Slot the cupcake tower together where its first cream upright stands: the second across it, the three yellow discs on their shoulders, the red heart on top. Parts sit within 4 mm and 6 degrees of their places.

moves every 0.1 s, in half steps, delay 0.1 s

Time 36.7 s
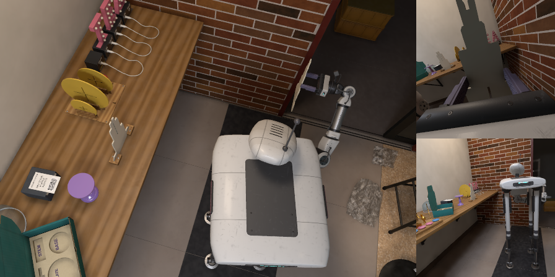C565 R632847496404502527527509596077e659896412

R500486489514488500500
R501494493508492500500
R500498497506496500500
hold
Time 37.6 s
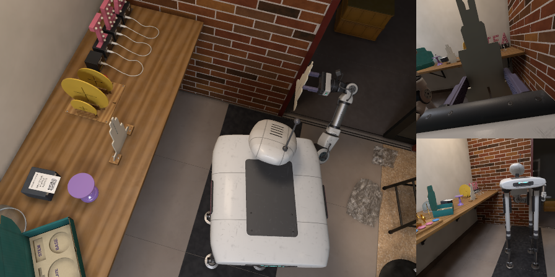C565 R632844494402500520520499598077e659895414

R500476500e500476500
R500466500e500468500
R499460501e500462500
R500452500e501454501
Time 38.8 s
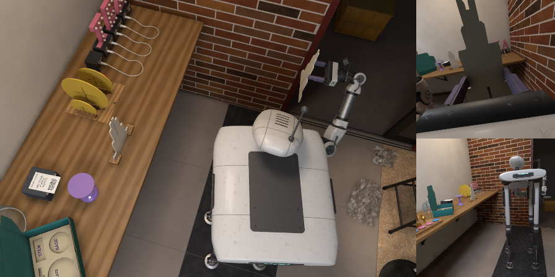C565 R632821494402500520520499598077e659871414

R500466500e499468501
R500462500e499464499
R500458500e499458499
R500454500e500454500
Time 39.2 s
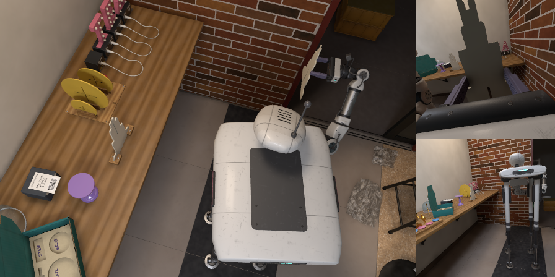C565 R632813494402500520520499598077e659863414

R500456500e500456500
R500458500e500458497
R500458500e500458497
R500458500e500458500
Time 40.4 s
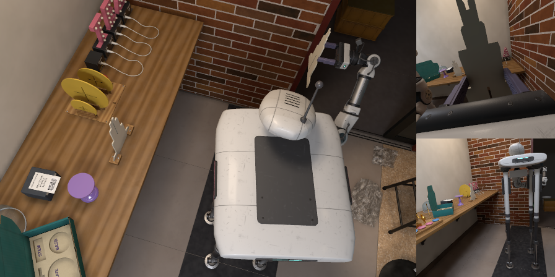C565 R632789494402500520520499598077e659840414

R500462500e500464500
R500466500e499466499
R500460500e499460499
R499456499e499456499
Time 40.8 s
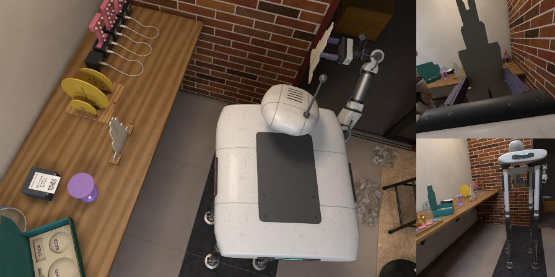C565 R632782494402500520520499598077e659833414

R499452499e500452500
R500454500e500454500
R501458501e500456500
R500466500e500464497
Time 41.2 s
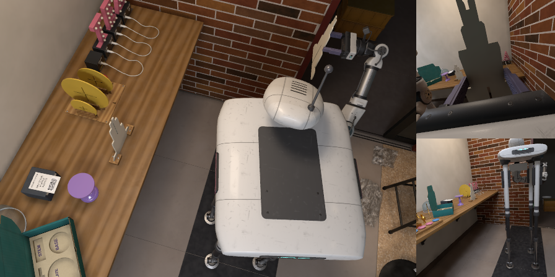C565 R632771494402500520520499598077e659821414

R500474500e500472497
R500484500e500484497
Re500492500
hold
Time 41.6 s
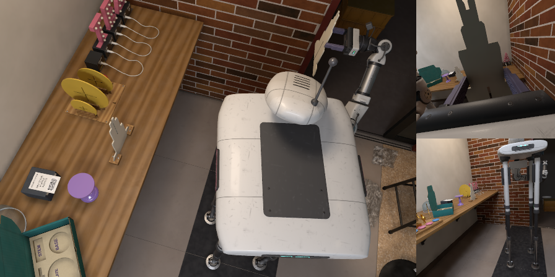C565 R632767494402500520520499598077e659817414

hold
hold
B500500501
B500499506
B499499513
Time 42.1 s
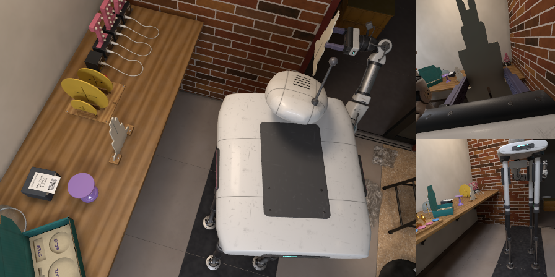C565 R632767494402500519519499598077e658817414

B499498520
B499497527
B499496534
B498495542
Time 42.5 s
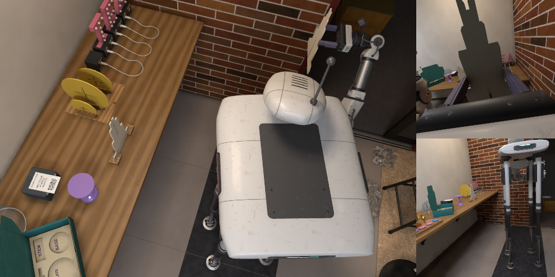C565 R621767498401500512512499599077e654817420

B498495548
B498494554
B498493559
B498492564
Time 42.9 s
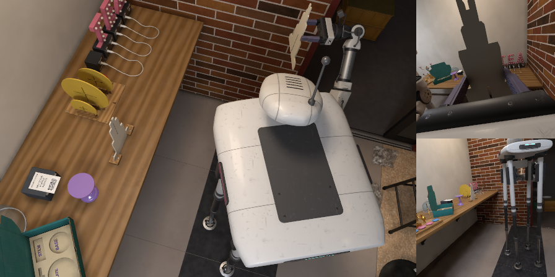C565 R599767503400500497497499600077e643817431

B498492569
B497492573
B497492577
B497491580
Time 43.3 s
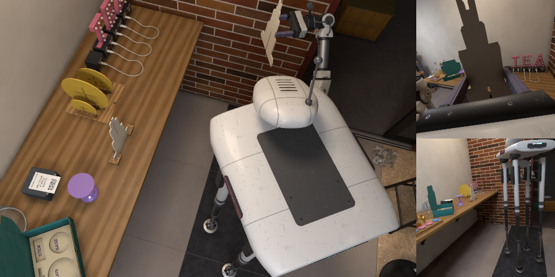C565 R573767504402500480480499598077e631817440

B497491583
B497490586
B497490587
B497490588
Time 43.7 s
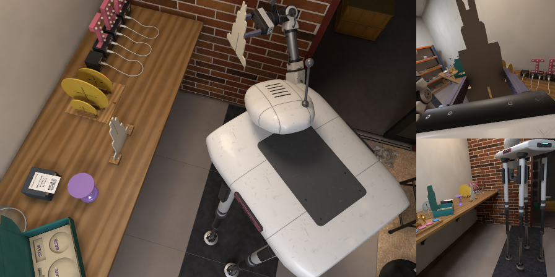C565 R532767498411500455455499589077e603817452

B497490588
B497490589
B498490588
B498490586
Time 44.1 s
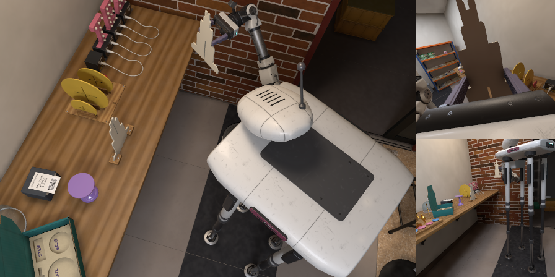C565 R498767483425500434434499575077e577817455

B497491583
B497491581
B497491578
B497491575
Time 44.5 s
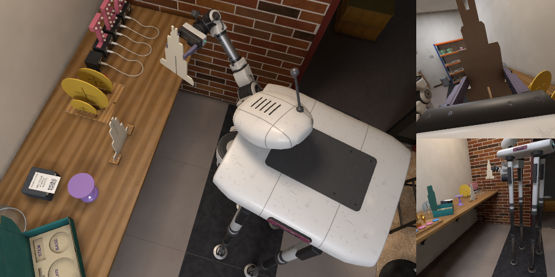C565 R470767461442500419419499558077e553817453

B497492571
B498493566
B498494560
B498494555
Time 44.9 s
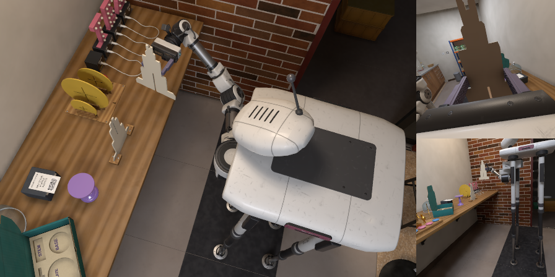C565 R451767439458500409409499542077e535817447

B498494549
B499495543
B499496536
R500500500 B499497529
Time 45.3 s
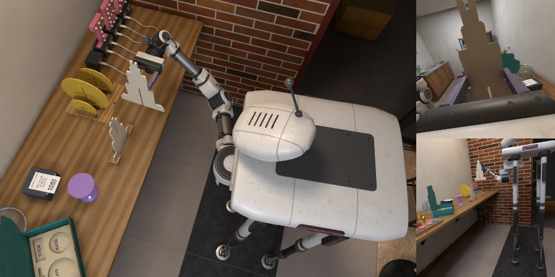C565 R442767425469500405405499531077e525817442

B499498522
B499498515
B500499508
hold
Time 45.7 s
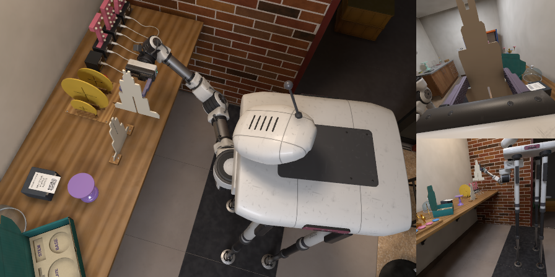C565 R438767416475500403403499525077e519817438

hold
hold
R499500499
R489500498
R474502495
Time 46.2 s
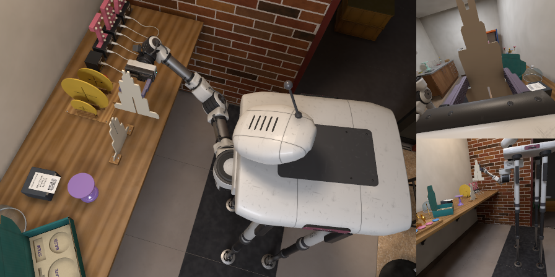C565 R438767416474500403403499526077e519817438

R453504495
R435506491
R423506489500502500500
R420506489
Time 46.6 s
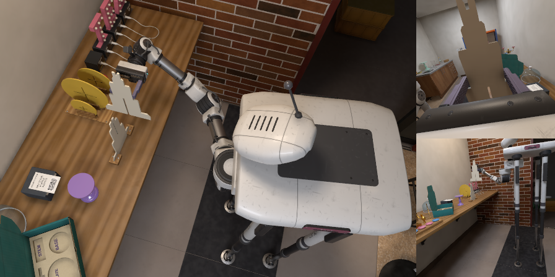C565 R427768415475500403403499525077e512815437

R427508490
R440510491499502499500
R457514493
R472514495
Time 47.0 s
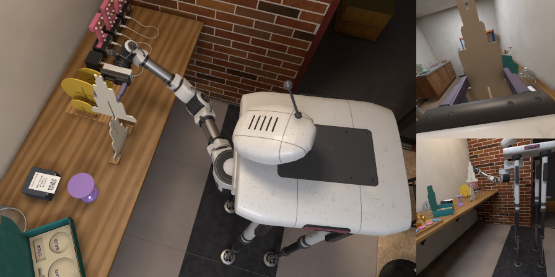C565 R413770413473500404404500527077e500812434

R481510496
R487506499
hold
hold
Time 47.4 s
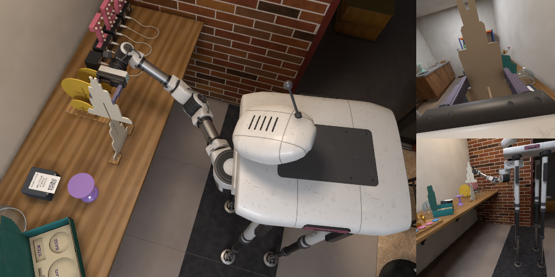C565 R410771412473500404404500527077e498812433

R500500500
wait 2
R501502499
R501506499
R500514497
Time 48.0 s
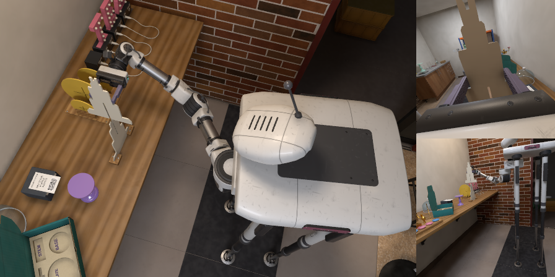C565 R410772412473500404404500527077e498812433

R499522499
R500530500e509512503
R500538500
R500546500
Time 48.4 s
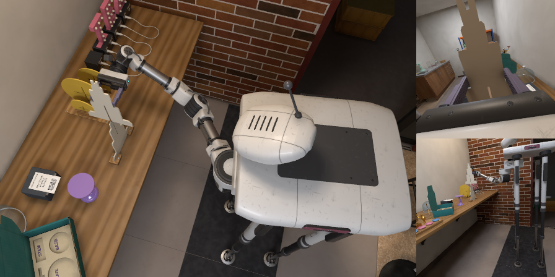C565 R410778412473500404404500527077e500816433

R500554500
R500560500
R500564500
R500566500
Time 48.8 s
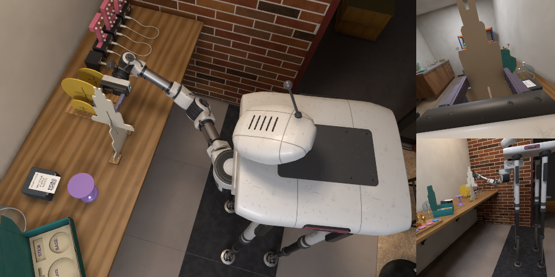C565 R410790412473500404404500527077e502823432

R500566500
R500560500
R500554500
R500546500
